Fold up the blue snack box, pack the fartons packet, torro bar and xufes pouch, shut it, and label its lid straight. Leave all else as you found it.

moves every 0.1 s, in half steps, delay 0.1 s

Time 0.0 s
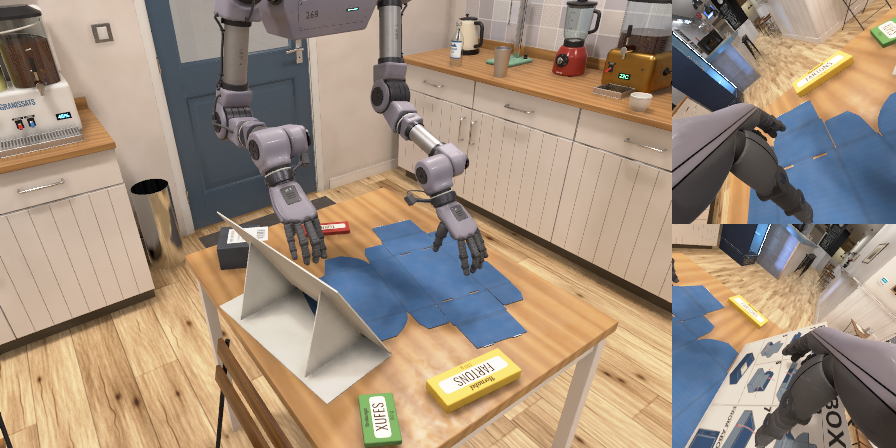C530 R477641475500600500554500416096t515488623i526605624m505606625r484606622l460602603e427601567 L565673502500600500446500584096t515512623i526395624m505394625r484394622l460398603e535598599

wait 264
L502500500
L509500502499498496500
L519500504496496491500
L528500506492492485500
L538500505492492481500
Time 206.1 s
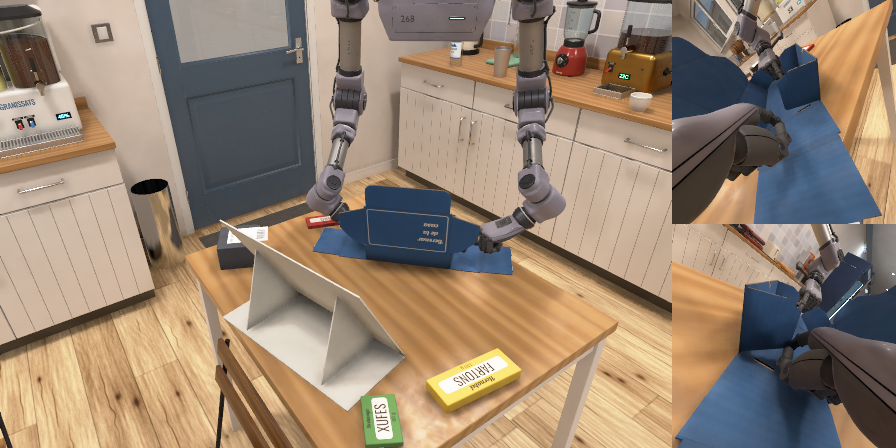C530 R519702561524597493591475467000t533578594i526610621m505540564r489537559l473536554e507607623 L598696537486599501599514493000t533422594i526390622m505459564r489462559l473464555e636604596

R502522500503494514500 L508500506500494500500 B497503487
R500522502505494513500 B498503490
R501522506 L505500503500498500500 B499502494
R502522508
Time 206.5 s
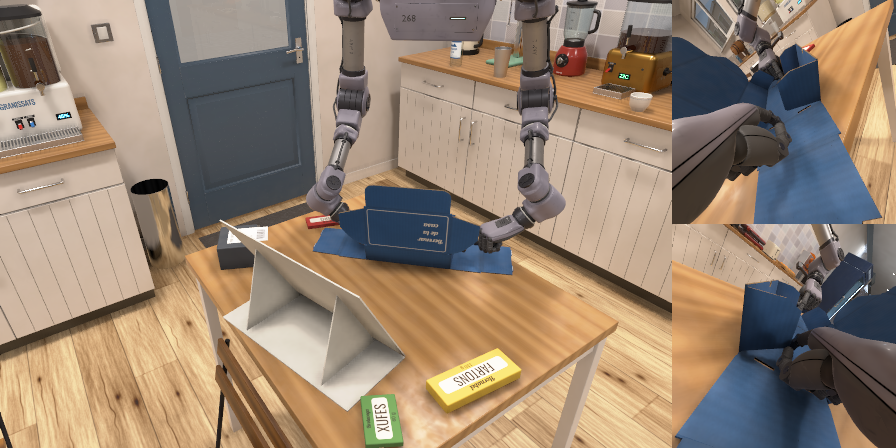C530 R519702560524597493591475467000t533578594i526610621m505540564r489537559l473536554e509607622 L598695537486599501599514493000t533422594i526390622m505459564r489462559l473464555e638603596

Rr500500499 L503502503
Ri498476506
hold
hold
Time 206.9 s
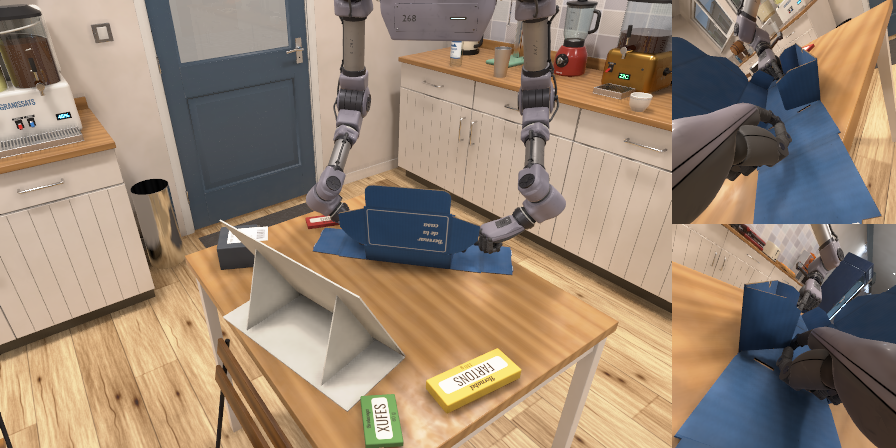C530 R519702560524597494591475467000t533578594i526610621m505540564r489537558l473536554e510608622 L598696537486599501599514493000t533422594i526390622m505459564r489462559l473464555e639603595

R502500501500500500500
L502498501
R499504502i498478504e511510510 Le506508507
Re515518519 Le509516512
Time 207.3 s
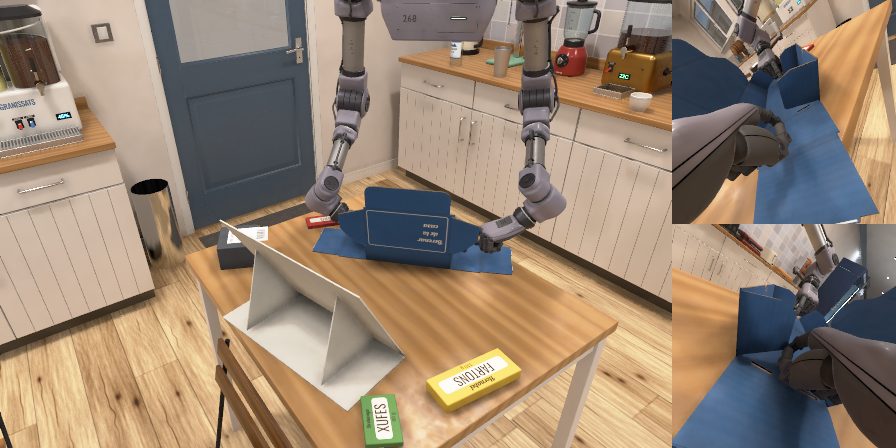C530 R520701560528596493590472467000t533578594i526601625m505540564r489537558l473536554e508608622 L599695537486599501599514493000t533422594i526390622m505459564r489462559l473464555e639603596

Ri499484502e514528523 Le512524516
Ri499486502r500500501e514530523 Le514526515
Ri499487502e511532522 Le514528515
Ri499488502e510528518 Le511524514
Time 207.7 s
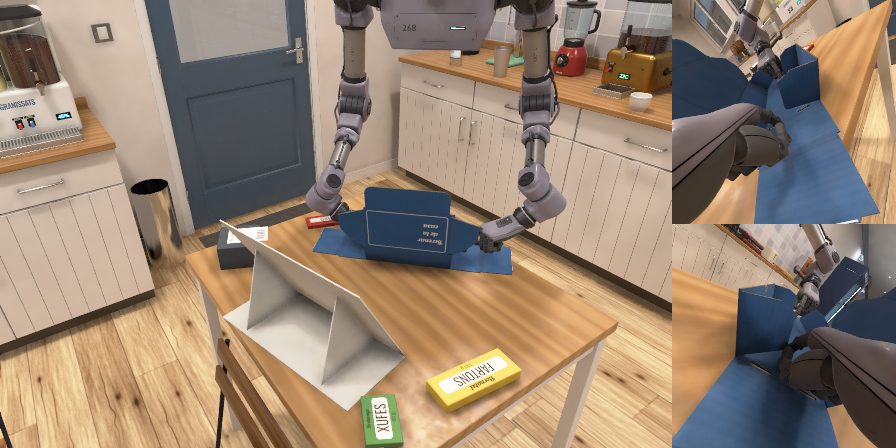C530 R520700560527596493590472467000t533578594i525601625m505540564r489537558l473536554e510613626 L599695537486599500599514493000t533422594i526390622m505459564r489462559l473464555e641608598

R497510503i499489502e510522514 L500502500e510520508
Ri499490501e508516508 Le505514505
Ri499491501
Ri499492501
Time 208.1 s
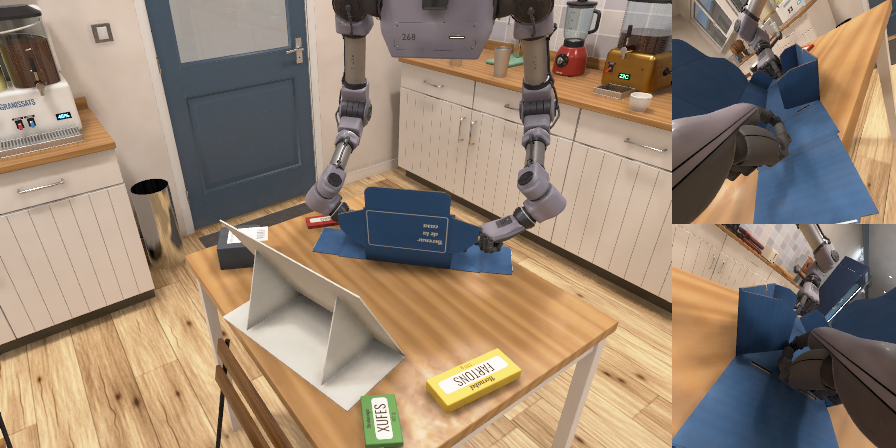C530 R520701560527596493590473467000t533578594i526602624m505540564r489537559l473536554e511617630 L599695537486599501599514493000t533422594i526390622m505459564r489462559l473464555e643612601

Ri500494501
Ri500496501
Ri500497501
Ri500498501
Ri500498501
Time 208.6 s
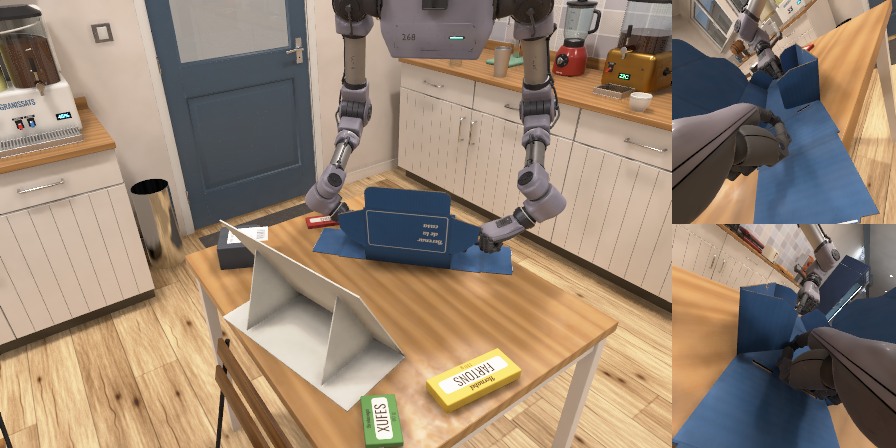C530 R519701560526596494591473467000t533578594i526604623m505540564r489537559l473536554e511617630 L599696537486599501599514493000t533422594i526390622m505459564r489462559l473464555e643612601

hold
Ri500499500
R502506501i500499500 L498508500
Ri501500500 L491520498500502500500
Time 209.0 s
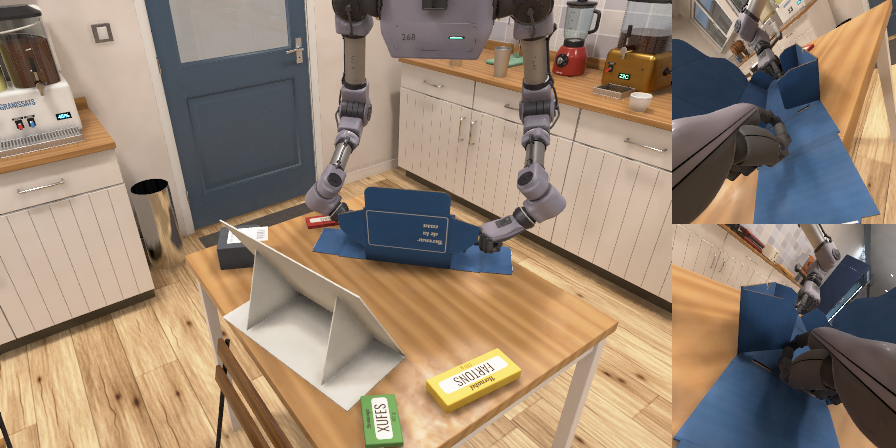C530 R519701560526596494591474467000t533578594i526606622m505540564r489537559l473536554e511617630 L599696537486599501599514493000t533422594i526390622m505459564r489462559l473464555e643612600

Ri500501500 L489526496
L493524497
R500494500 L500520500
R495472495i500501500 L502520501
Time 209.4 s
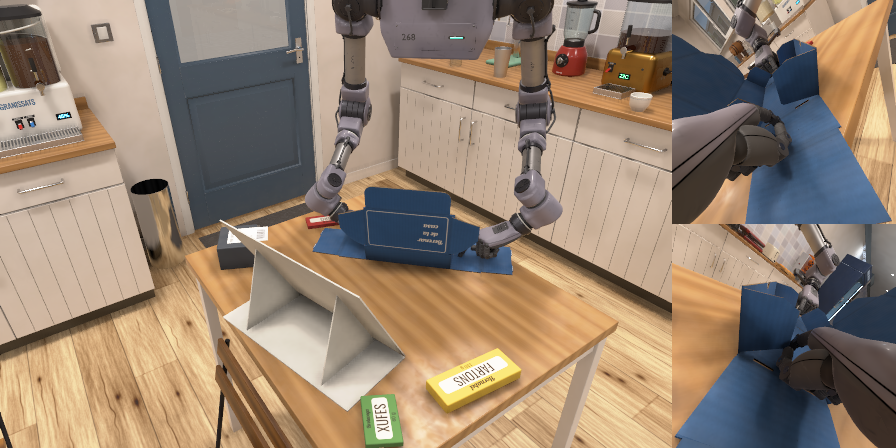C530 R519701561525597494591474467000t533578594i526608622m505540564r489537559l473536554e511617630 L597700537485599501599515492000t533422594i527389621m505459564r489462559l473464555e640614598

R475450491 L500520502501500498500
R450434495i500502499 L497518503
R433426502
R431420504 Li499506503
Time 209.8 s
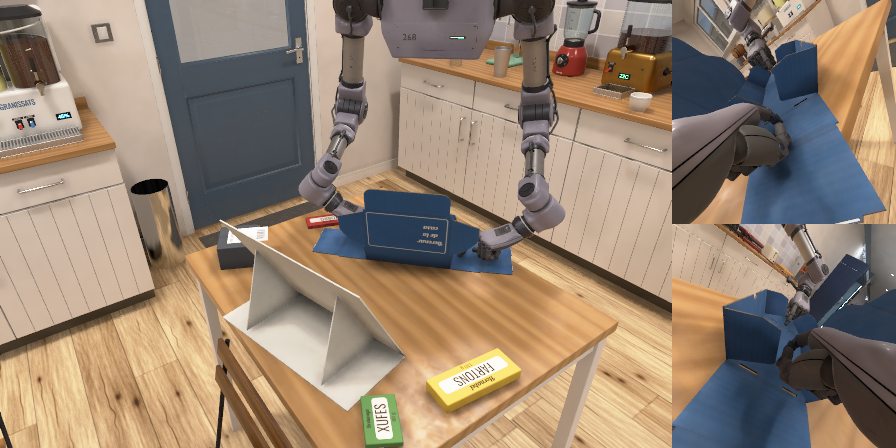C530 R513690559524597494591475467000t533578595i526609622m505540564r489537559l473536554e507616633 L597701536483599502598517491000t533422594i527385619m505459564r489462559l473464555e640614596

R437416503i500501500 Li499507503
R443414503 Li499508503
R462430503501508496500 Li499509503
R489458505504520489500
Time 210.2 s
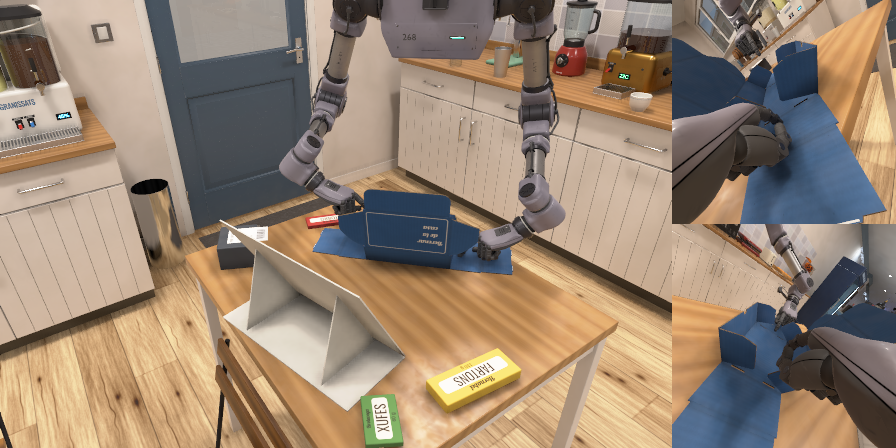C530 R501673559524597494591475467000t533578595i526610621m505540564r489537559l473536554e491612640 L597701536482598502598518491000t533422594i527385619m505459564r489462559l473464555e641614596

R512484509507532484500
R519492510506536482500 Li499510504
R519492510504536483500 Li499511505
R518492508504536483500 Li499512505
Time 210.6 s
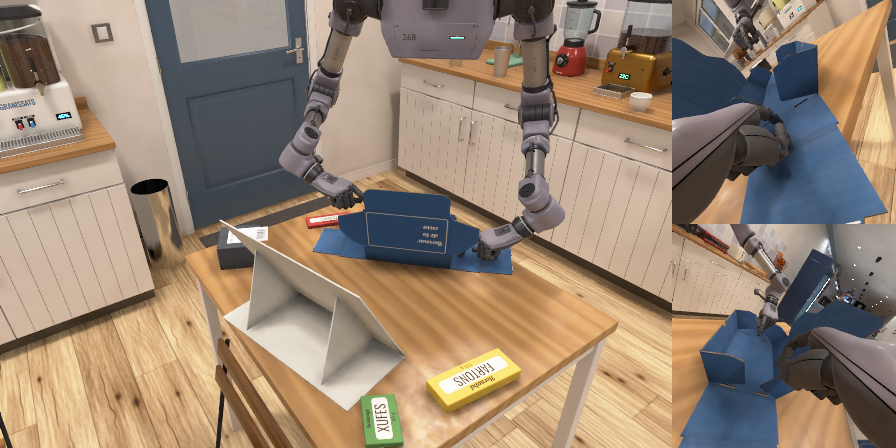C530 R504669561533594491578468447000t533578595i526610621m505540564r489537559l473536554e485606648 L597701536482598502598518491000t533422594i527386619m505459564r489462559l473464555e640614596

R519492510504536483500 Li499510504
R518492508505534485500 Li499512505
R519492510505534485500 Li499513505
R521492509506536482500 Li499513505
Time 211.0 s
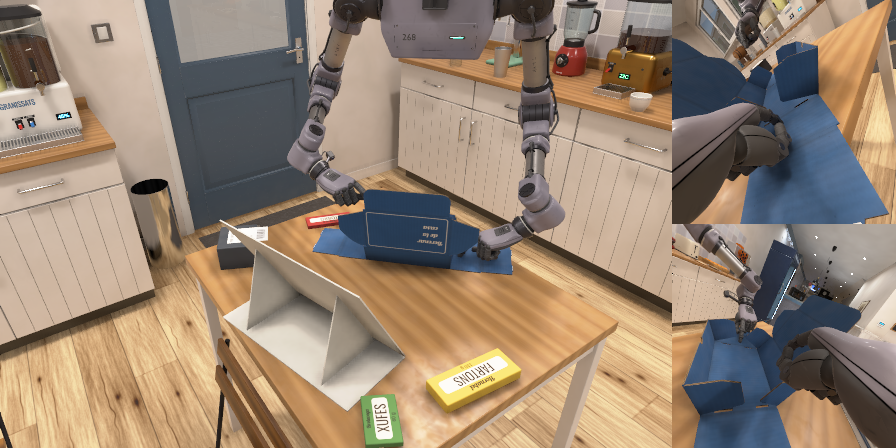C530 R508668562541590485558462428000t533578595i526610621m505540564r489537559l473536554e487602656 L597701536482598502598518491000t533422594i527387620m505459564r489462559l473464555e641614596

R519492510506536482500
R521492509504536483500
R521492509505536485500 Li499513504
R521492511507536484500
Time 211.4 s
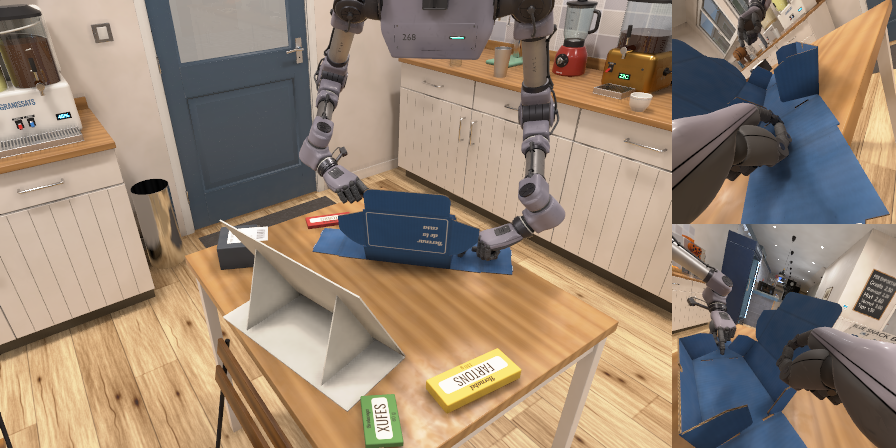C530 R513666563547585477533459415000t533578595i526610621m505540564r489537559l473536554e493598663 L597701536482598502598518491000t533422594i527387621m505459564r489462559l473464555e641614596

R521492509507536484500 Li499514504
R521492509504534483500 Li499514504
R521492509504534483500 Li499515505
R521492509505536485500
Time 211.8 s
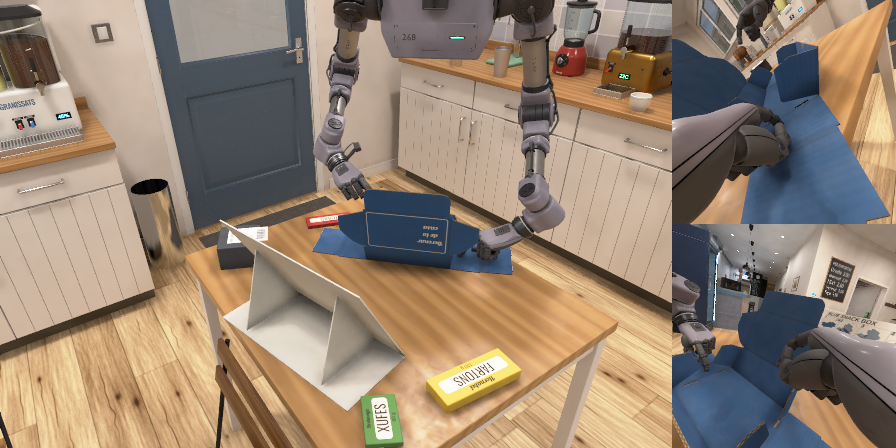C530 R518664565550580469506461408000t533578595i526610621m505540564r489537559l473536554e503595669 L597701536482598502598519491000t533422594i527388620m505459564r489462559l473464555e641614596

R523494509507536484500
R523492509507536484500 Li498516505
R516494508503528487500
hold
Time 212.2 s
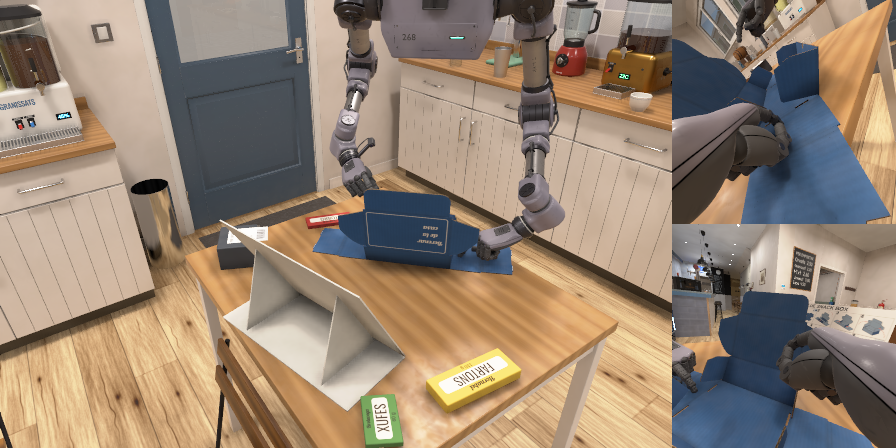C530 R523662566550576459478466409000t533578595i526610621m505540564r489537559l473536554e519591673 L597701536482598503598519491000t533422594i527388621m505459564r489462559l473464555e641614596

Li498517505
R498498500500500500500
hold
Li498517505
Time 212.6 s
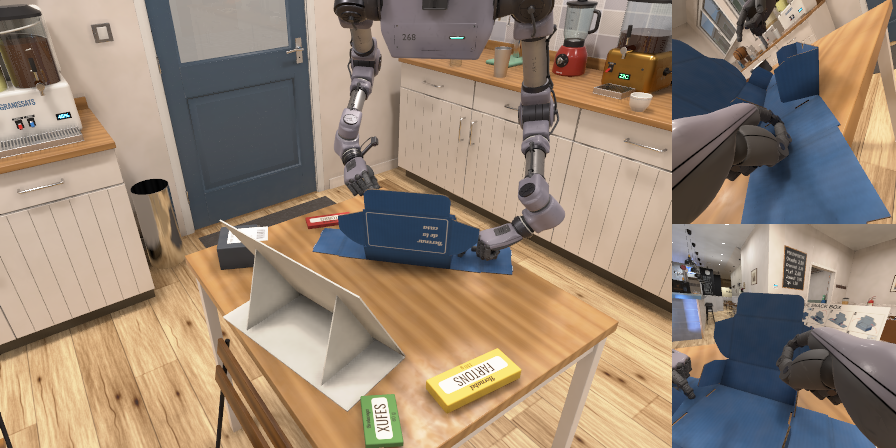C530 R523662567550575457474466410000t533578595i526610621m505540564r489537559l473536554e522589674 L597701536481598503598519491000t533422594i527389621m505459564r489462559l473464555e641614596

hold
Li498518505
Rt500491510i500504498m500500505r500500501
Rt497462529i501511493m500508527r500500516l500499506
Rt490421530i502514490m500538548r499520545l500504531
Rt483397504i502515488m500581539r495565552l493539550
R498500500t485421489i502513489m500578518r492593527l483584527
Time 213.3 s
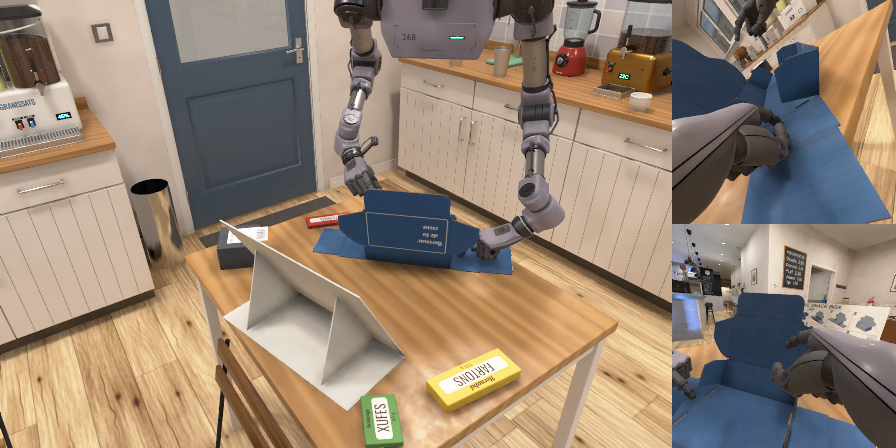C530 R523662567550575457474466410022t530546621i527619616m505547591r489537577l474534563e522589674 L596701537481598503598519491000t533422594i527389621m505459564r489462559l473464555e641614596

Rt491453480m500554497r493575502l482585498 Li498518504
Rm500521494 Li498519504
Rm500512494r499513492
Rt499496496l499504494
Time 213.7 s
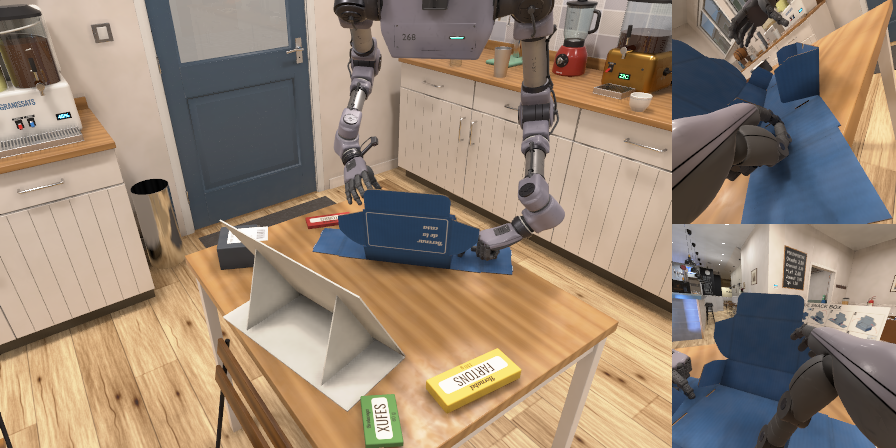C530 R523662566550575457474466410096t516466610i529632605m505626610r482627606l456621587e522589674 L596701537481598503598519491000t533422594i526390621m505459564r489462559l473464555e641614596

R500502500504500499500 Li498519505
R500510492514500497500 Li498520505
R500518482523498494500
R498522476532498495500
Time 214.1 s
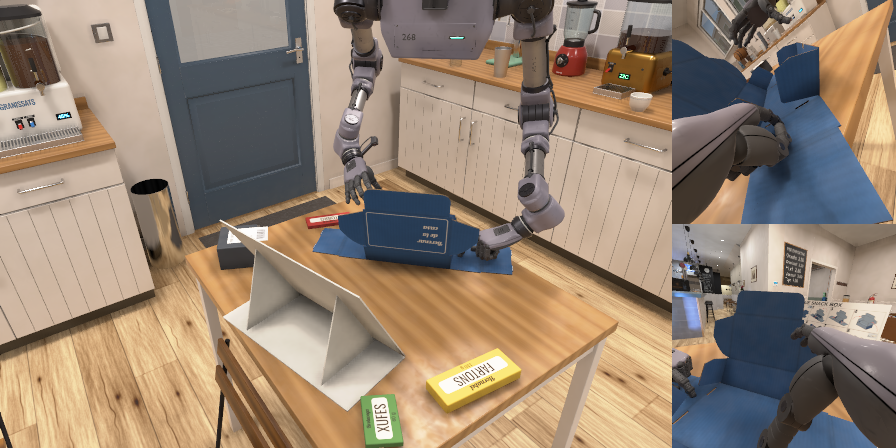C530 R523663566551576460474469408096t515462607i529632605m505633605r481633602l455623584e524590672 L596701537481598503598519491000t533422594i526390621m505459564r489462559l473464555e641614596

R498522476534500494500
R499522478535500494500
R499526478534500494500 Li498521506
R498536476528500497500
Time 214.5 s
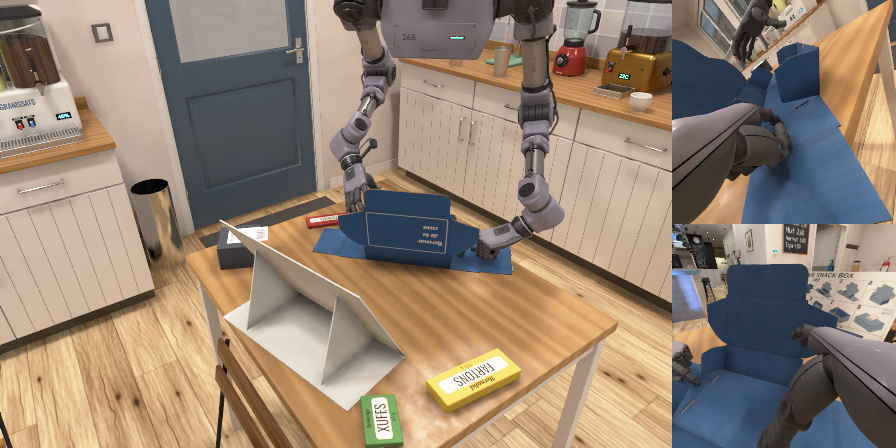C530 R523667562555580478474492404096t515462607i529632605m505633605r481633602l456623585e534597662 L596701537481598503598519491000t533422594i526390621m505459564r489462559l473464555e641614596

R498546476520500497500
R499542486510498500500 Li498520505
R499532494
R500524500
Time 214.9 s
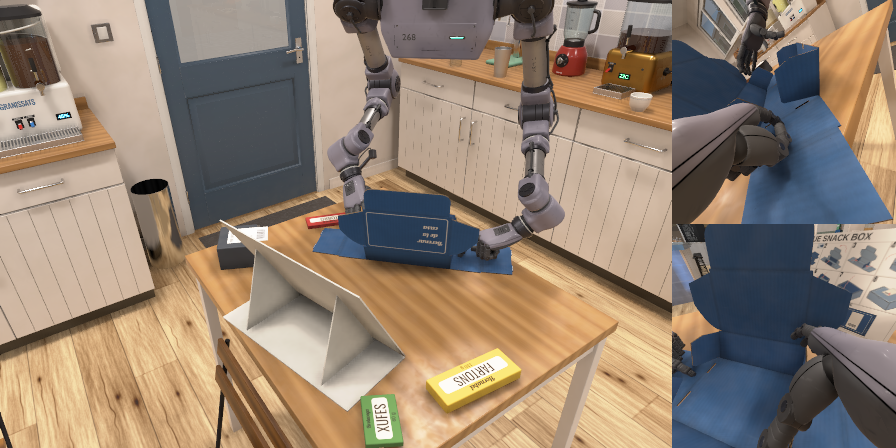C530 R523676558558581491474507404096t515462607i529632605m505633605r481633602l456623585e535604652 L596701537481598503598519491000t533422594i526390621m505459564r489462559l473464555e641614596

R498520500
R499516502
R499516504
R502510510
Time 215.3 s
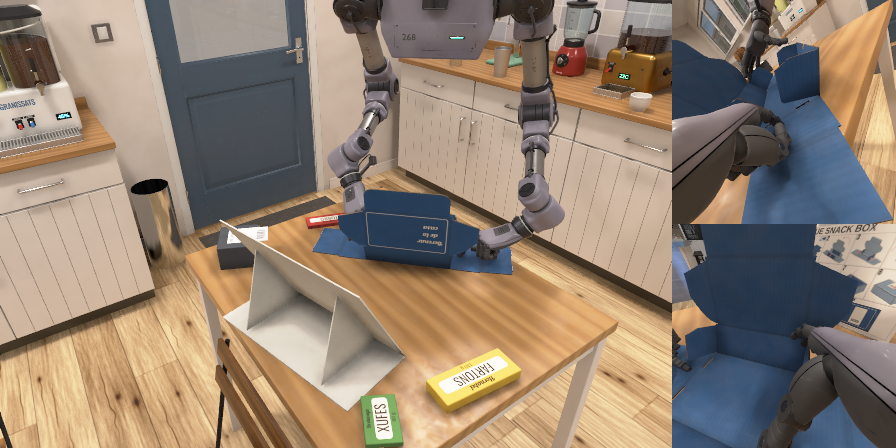C530 R523680558557582491475507404096t515462607i529632605m505633605r481633602l456623585e534605651 L596701537481598503598519491000t533422594i526390622m505459564r489462559l473464555e641614596

R506502517
R507500523
R506500523
R506500523
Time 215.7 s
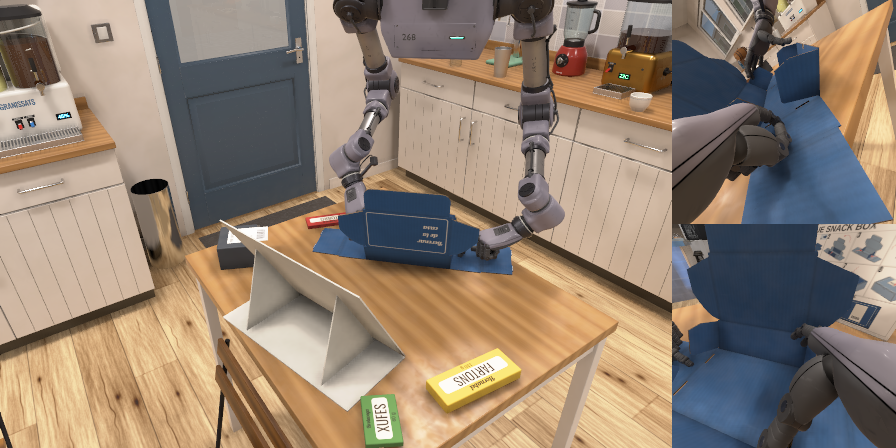C530 R524681561557582491475507404096t515462607i529632605m505634605r481633601l456623585e534604653 L596701537481598503598519491000t533422594i526390621m505459564r489462559l473464555e641614596

R506502525
R506504523m500500501
R504504524
R506506523
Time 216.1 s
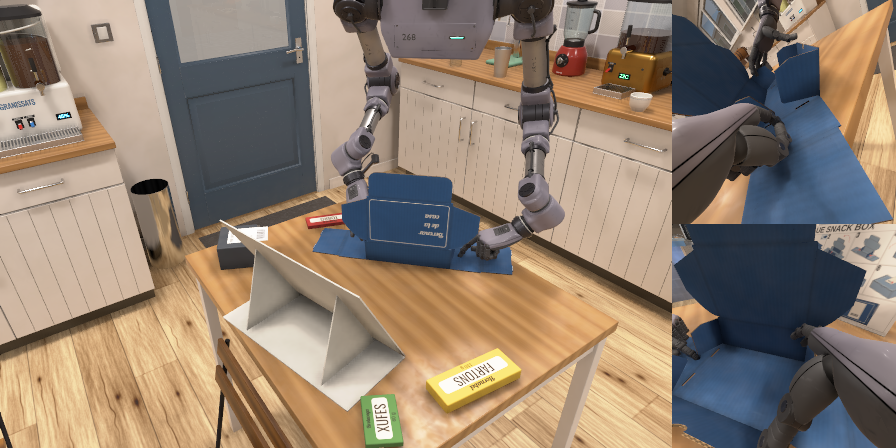C530 R526681565557582491475507404096t515462607i529632605m505634605r481634601l456623585e535601656 L596701537481598503598519491000t533422594i526390621m505459564r489462559l473464555e641614596

R505506521r500499501
R503504514m500499500 Li498519504
hold
Rr500498502
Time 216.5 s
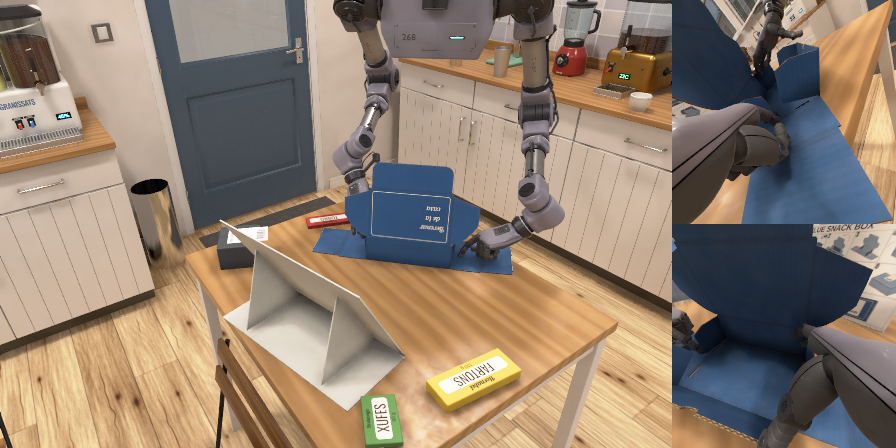C530 R527682569557582491475507403096t515462607i529632605m505634605r481634601l456623585e535599659 L596701537481598503598519491000t533422594i526390621m505459564r489462559l473464555e641614596

hold
Li498519505
Rr500497501
hold
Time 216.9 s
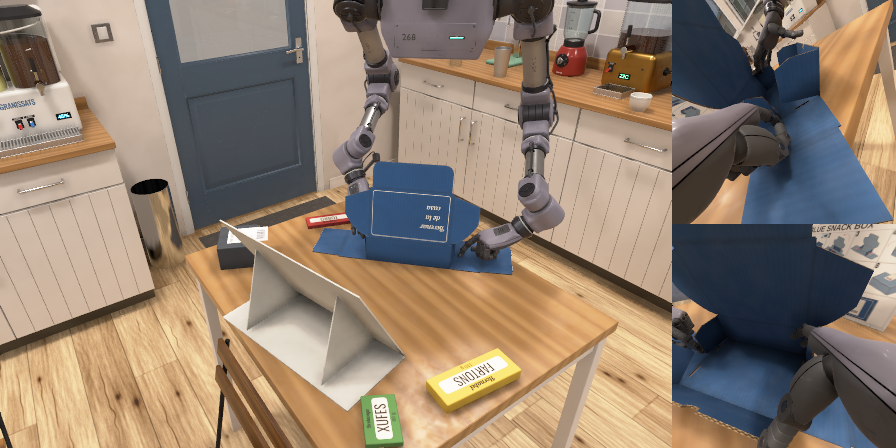C530 R527682569557582491475507403096t515462607i529632605m505633605r481634602l456623585e535599659 L596701537481598503598519491000t533422594i526390621m505459564r489462559l473464555e641614596

R500508502492502502500
R503516503482502504500
R503522505477500507500m500501500
R501524504478500509500r500499502
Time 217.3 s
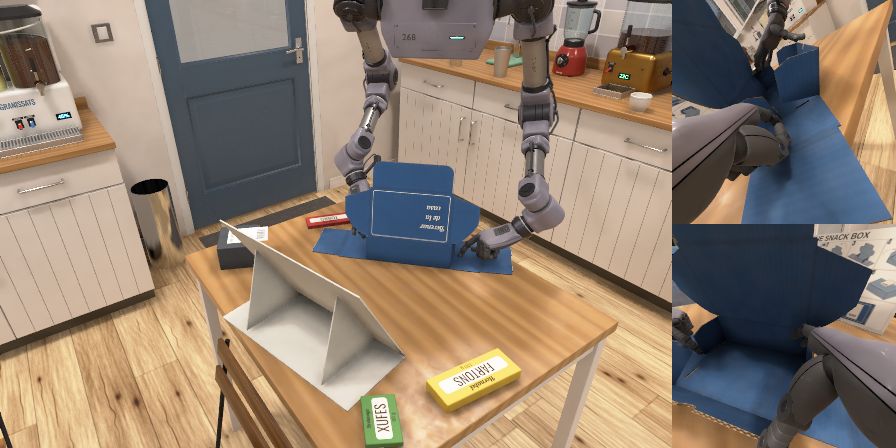C530 R527684569555582484474498403096t515462607i529632605m505633605r481632601l456623585e534599660 L596701537481598503598519491000t533422594i526390621m505459564r489462559l473464555e641614596

R499526502478500511500
R499528494478502511500t495501500i500497502m500498502r500498502l500498502
R498522482480502509500t491504503i499495505m500494505r501495504
R495506479484502504500t495504503i500497502m500498501r501494505l501498503
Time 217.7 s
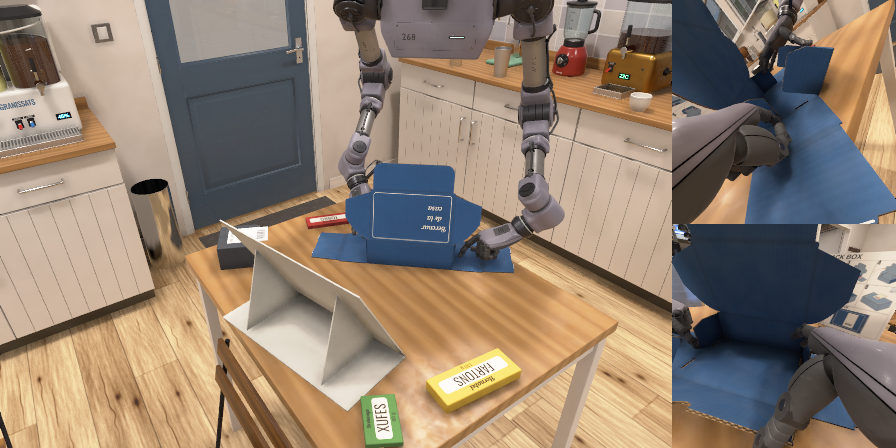C530 R527689570549583474475485404096t518462606i529631606m505633606r481631603l456621587e530599662 L596700536481598502598519492000t533422594i526391622m505459564r489462559l473464555e641614596

R492494485t498505504 Li498518505
R490492486r500498502
R490492486i500498501m500499500r500498502l500499501
R490494486t498505503m500498501 Li498518505
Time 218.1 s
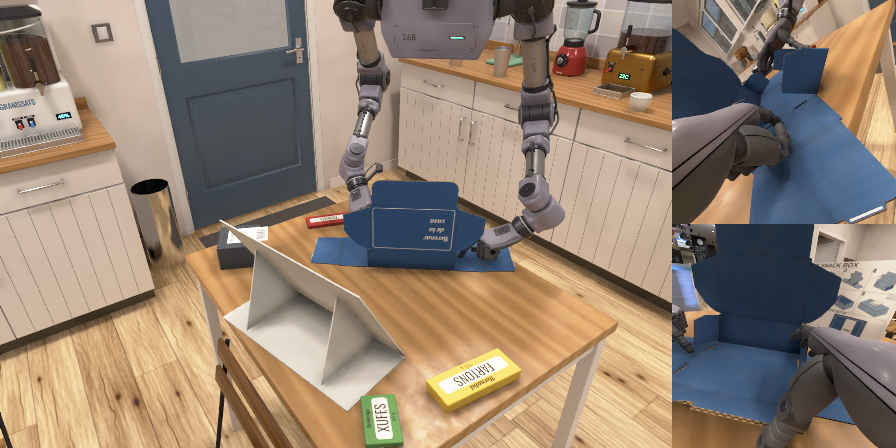C530 R525688567548582470475481405096t517463608i529629607m505631607r482626608l456620588e528600661 L596700536481598502598519492000t533422594i526390622m505459564r489462559l473464555e641614596

R494496491
Ri500499502m500498502r500499501l500499501 Li498517504
Rt499502501i500498502m500498502r500498502l500499501
Rt500502501m500498502l500498502
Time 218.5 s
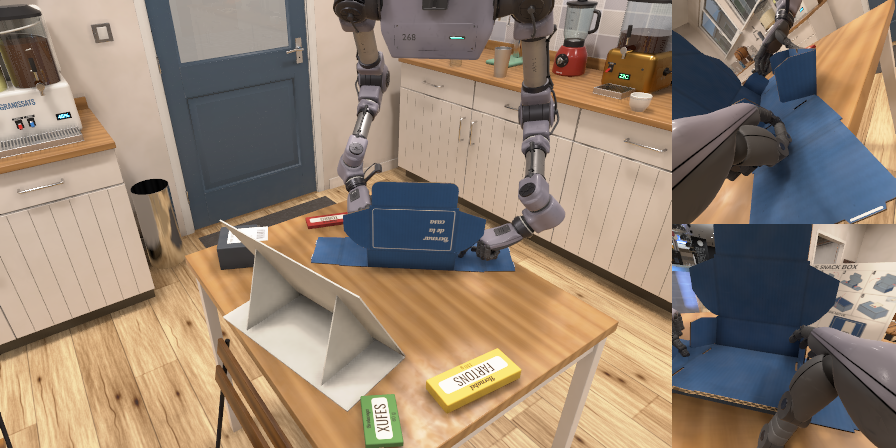C530 R525687565548582470475480405096t515467610i528627609m505629609r482624609l457618590e527600661 L596700536481598502598519492000t533422594i526391622m505459564r489462559l473464555e641614596

Rt500503502i500497502m500498502r500497502l501498502
Rt500503502m500498502r500498502 Li498516504
Rt500503502i500498502m500498502r500498502l500498502
Rt500504502i500497502m500497502r500498502l500498502
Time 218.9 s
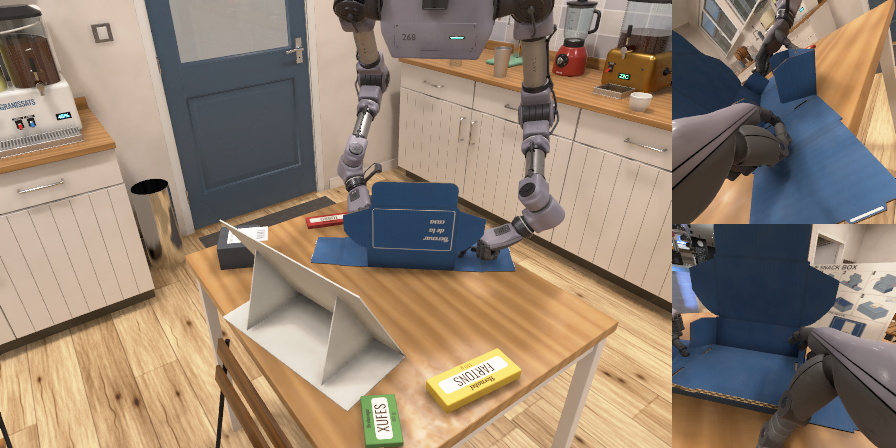C530 R525687565548582469475480405096t515470612i528624611m505626611r482622612l457616592e527600661 L596700536481598502598519492000t533422594i526391622m505459564r489462559l473464555e641614596

Rr500498502
Rt499503502i500498502m500498502r500498501l500498502
Ri500499501
Ri500499501m500499501
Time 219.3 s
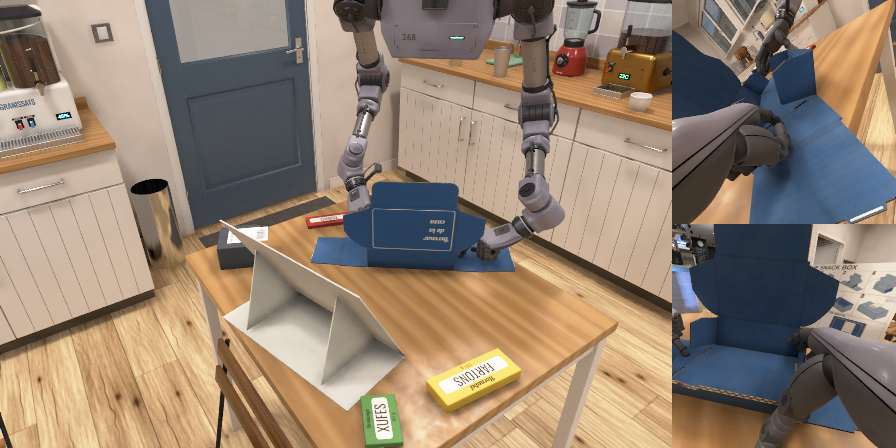C530 R525687565548582469475480405096t515473614i528621614m505624613r483619614l458614595e527600661 L596700536481598502598519492000t533422594i526390621m505459564r489462559l473464555e641614596

Rt500502501i500498501m500498501r500499501l500499501 Li499516504
Rr500499501
hold
Li499515504
Rr500499500
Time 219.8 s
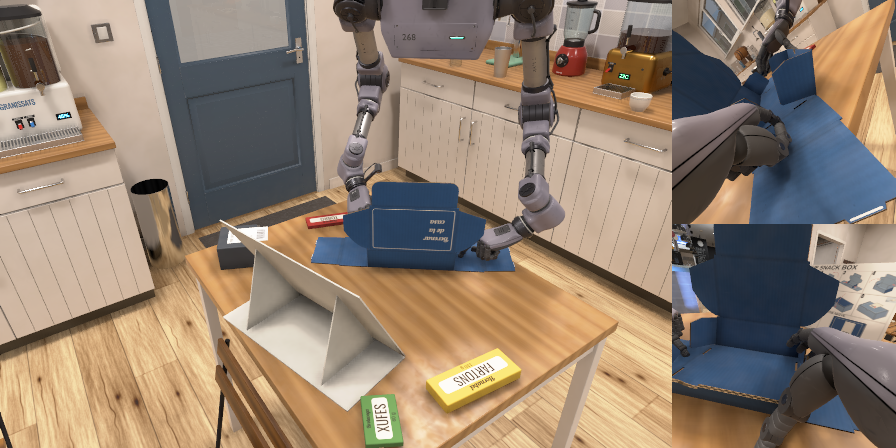C530 R525687565548582469475480405096t515475615i528619615m505622614r483618615l458613596e527600661 L596701536481598502598519492000t533422594i526390621m505459564r489462559l473464555e641614596

hold
hold
hold
hold
hold
hold
hold
hold
hold
hold
hold
hold
hold
hold
Li499515505
hold
hold
hold
Li499514504
hold
hold
hold
hold
hold
hold
hold
hold
hold
Li499514503
hold
hold
Li499515504
Li499516504
hold
Li498516505
Li498517505
hold
Li498516505
hold
hold
hold
hold
hold
hold
hold
hold
hold
hold
hold
hold
hold
hold
hold
hold
hold
hold
hold
Li498517505
hold
hold
hold
hold
hold
hold
hold
hold
hold
Li499516504
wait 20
Li499515505
hold
hold
Li499515504
Li499514504
hold
Li499515504
hold
hold
hold
hold
hold
hold
hold
hold
hold
hold
Li499516504
hold
hold
hold
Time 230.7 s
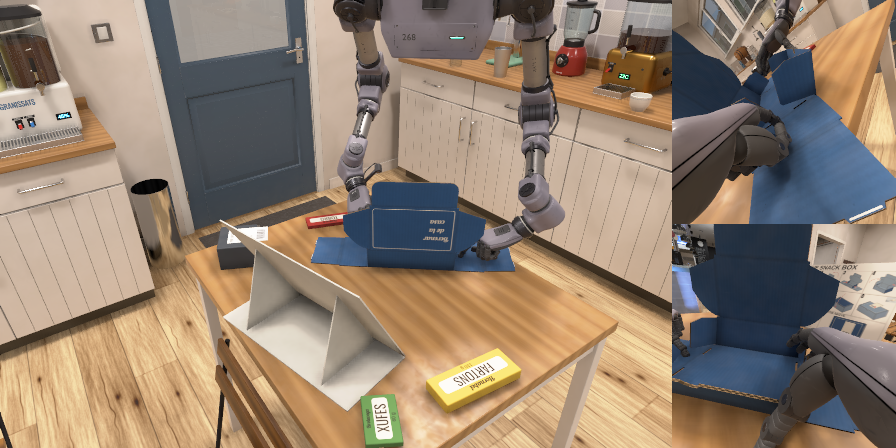C530 R525687565548582469475480405096t515475615i528619615m505622614r483617615l458613596e527600661 L596701536481598502598519492000t533422594i526390621m505459564r489462559l473464555e641614596

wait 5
R495478505507488496500
R493454506516480490500t500498499i500502499m500502499r500503498l500502498
R490438502524480490500t500493495i501508494m500507495r499509494l499504496
R494436491529488491500t500488492i501512490m500511491r498515488l497512487
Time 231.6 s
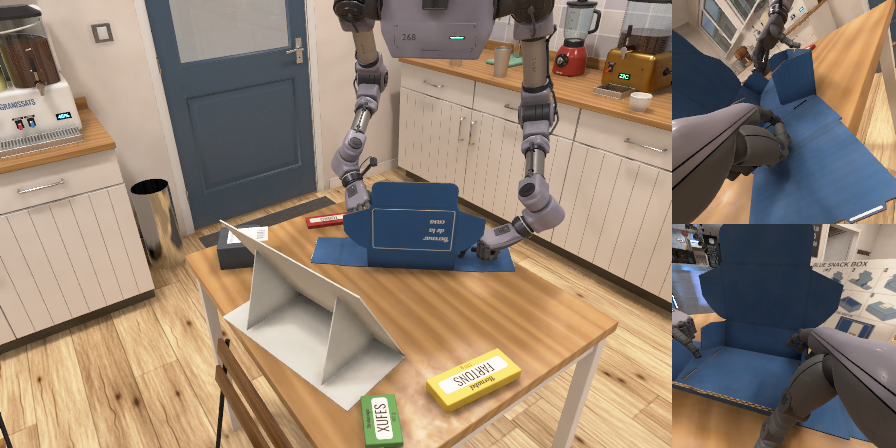C530 R524681566554582480483488402096t515474615i528620614m505623614r483618614l458613595e526600662 L596701536481598502598519492000t533422594i526390621m505459564r489462559l473464555e641614596

R495448470529494493500t500489493i501511491r499512490
R494466450526498496500r499507493
R494496438518500498500r500503497l499504495
R494522438512500499500 Li499516505
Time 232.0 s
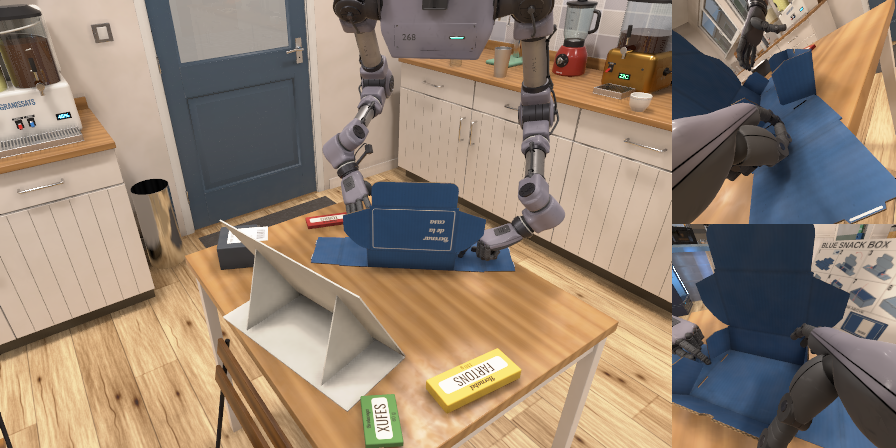C530 R523672560558582498486507401096t515463607i529632605m505633606r481632603l455624583e530603656 L596701536481598502598519492000t533422594i526390621m505459564r489462559l473464555e641614596

R495532460
R496528484
R499522502
R499518504
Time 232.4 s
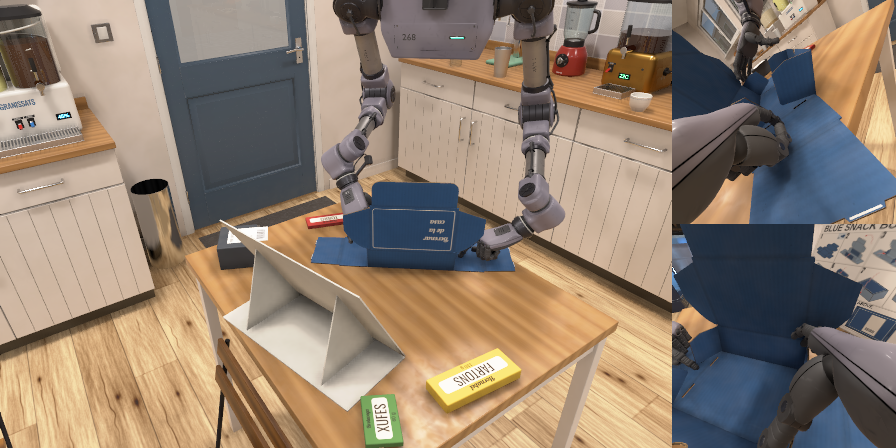C530 R523677553558581501487511402096t515463608i529632605m505633605r481633602l455625581e530609645 L596701536481598502598519492000t533422594i526390621m505459564r489462559l473464555e641614596

R499516502
R499516502
R500512508
R502506516
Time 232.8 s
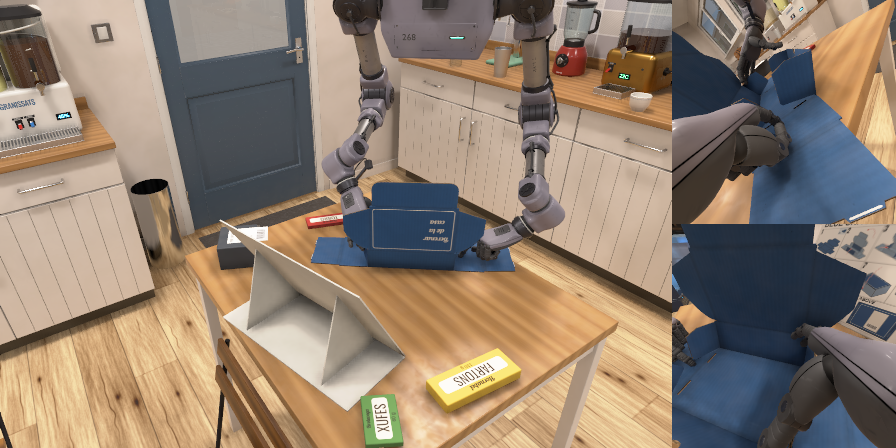C530 R523681553558581501487510401096t515463608i529632605m505633605r481633602l455625581e530610644 L596701536481598502598519492000t533422594i526390621m505459564r489462559l473464555e641614596

R503504522
R501504522
R501508522
R501512522498500500500
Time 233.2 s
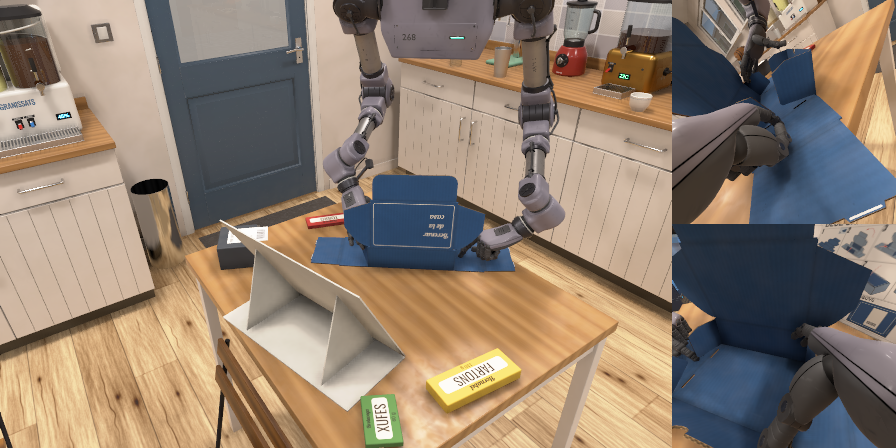C530 R523681556558582500487510401096t515463608i529632605m505634605r481634601l455625581e530609647 L596701536481598502598519492000t533422594i526390621m505459564r489462559l473464555e641614596

R502516524496500499500r500498501
R502518524494500499500
R502518518496500499500r500497502
R500518510498502500500r500496503 Li499517504
